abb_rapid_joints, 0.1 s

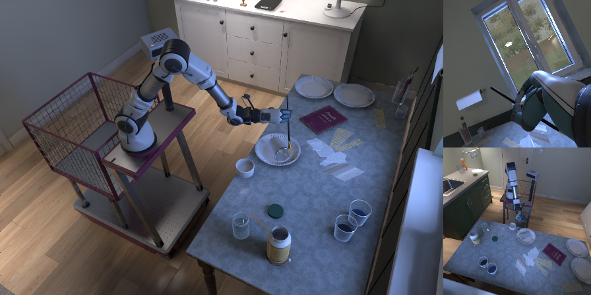R joints -13 33 13 120 0 -61 53, 901 216 1055, 51 80 -31, 84 -38 39, 0, tips 18 36 106, 19 53 108, 6 44 66, -10 42 59. Camera 1238 -916 2028, -37 60 -71, 88 47 -6
MoveAbsJ [-12.8,32.8,13.2,120.0,0.0,-61.4,52.9], vmax, fine, tool0;
g_MoveTo 0.0;
Set_thumb [17.5,36.4,106.3];
Set_index [19.5,52.7,108.3];
Set_middle [6.4,44.3,65.9];
Set_ring [-10.3,41.9,58.9];

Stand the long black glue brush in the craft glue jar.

MoveAbsJ [-11.8,31.7,11.4,121.1,5.4,-63.8,55.0], vmax, fine, tool0;
Set_thumb [18.5,39.6,104.6];
Set_index [20.0,49.1,106.3];
Set_middle [6.4,44.3,65.8];
Set_ring [-10.3,41.1,59.4];
